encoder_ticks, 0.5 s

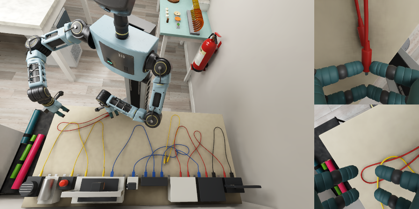R joints 54 56 -67 107 69 -89 -44, 444 -241 101, -1 0 -100, -2 100 0, 20, tips 19 -18 109, 19 18 109, -19 18 109, -19 -18 109. L joints 43 19 -86 112 50 -99 141, 261 10 28, -10 7 -99, -63 -78 0, 6, tips 19 10 108, 19 -11 108, -19 -6 107, -19 6 107. Torso joints 798. Base. Camera 561 359 984, -46 -9 -88, -43 89 13
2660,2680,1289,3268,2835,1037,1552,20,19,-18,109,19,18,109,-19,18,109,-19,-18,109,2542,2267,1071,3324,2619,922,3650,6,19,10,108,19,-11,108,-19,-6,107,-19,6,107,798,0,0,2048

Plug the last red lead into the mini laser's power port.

2659,2680,1288,3268,2834,1038,1552,20,19,-17,109,19,19,109,-19,18,109,-19,-18,110,2639,2416,1062,3357,2684,969,3282,0,18,6,105,19,-4,103,-19,-1,103,-19,1,103,798,0,0,2048
